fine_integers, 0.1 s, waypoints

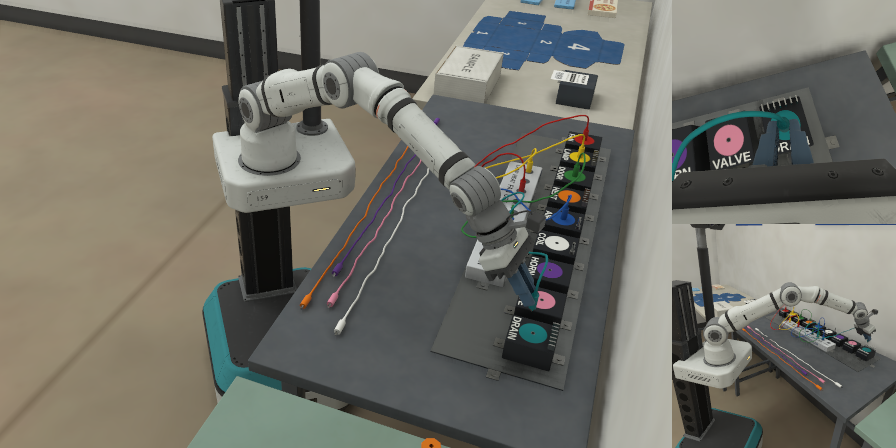R 826 339 138, 43 39 -81, 67 -75 -1, 12. Base. Camera 1651 -252 994, -78 21 -59, 26 96 0
82615,33895,13819,-26145,-9927,-8324,1206,0,0,0

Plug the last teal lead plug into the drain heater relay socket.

83372,34442,11017,-26184,-9818,-8492,8,-6,2,-2
